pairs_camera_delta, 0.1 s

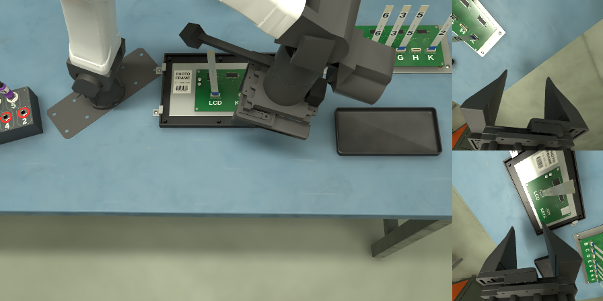R 20 -68 690, -15 31 94, 24 -91 34, 53. L 464 -248 720, 0 29 96, 79 -58 18, 75. Camera 1509, -4 -35 -93

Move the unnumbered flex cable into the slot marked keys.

R: position x=+2 y=-20 z=+22 rotation rx=+0.3 ry=-5.2 rz=-4.9 grip=-3
